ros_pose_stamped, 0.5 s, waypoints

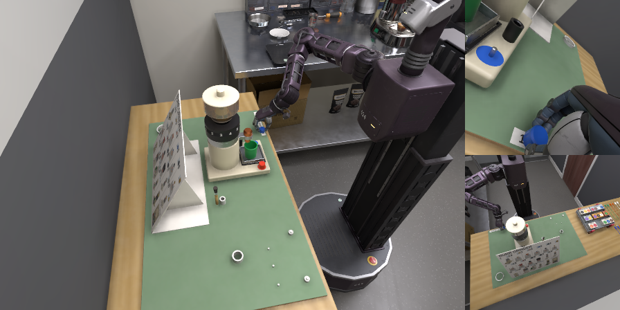R 409 -267 827, 0 -1 -100, 96 -27 0, 18, tips 13 23 104, 20 54 105, 5 54 105, -8 34 51, -17 34 46. Base. Camera 691 644 1665, -11 -68 -73, -98 18 -2
pose: {position: {x: 0.4090, y: -0.2667, z: 0.8271}, orientation: {x: 0.798, y: 0.603, z: -0.002, w: 0.002}}
gripper: {position: 0.0178}
thumb: {thumb_x: 0.0129, thumb_y: 0.0233, thumb_z: 0.1044}
index: {index_x: 0.0197, index_y: 0.0538, index_z: 0.1055}
middle: {middle_x: 0.0052, middle_y: 0.0537, middle_z: 0.1054}
ring: {ring_x: -0.0078, ring_y: 0.0339, ring_z: 0.0514}
little: {little_x: -0.0173, little_y: 0.0336, little_z: 0.0464}
base: {forward: 0.0000, left: 0.0000, turn_left: 0.000}

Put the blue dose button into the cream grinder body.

pose: {position: {x: 0.4112, y: -0.2620, z: 0.8538}, orientation: {x: 0.790, y: 0.614, z: -0.002, w: 0.002}}
gripper: {position: 0.0029}
thumb: {thumb_x: 0.0137, thumb_y: 0.0349, thumb_z: 0.1015}
index: {index_x: 0.0188, index_y: 0.0472, index_z: 0.1036}
middle: {middle_x: 0.0050, middle_y: 0.0472, middle_z: 0.1032}
ring: {ring_x: -0.0088, ring_y: 0.0338, ring_z: 0.0487}
little: {little_x: -0.0175, little_y: 0.0334, little_z: 0.0437}
base: {forward: 0.0001, left: -0.0002, turn_left: 0.000}
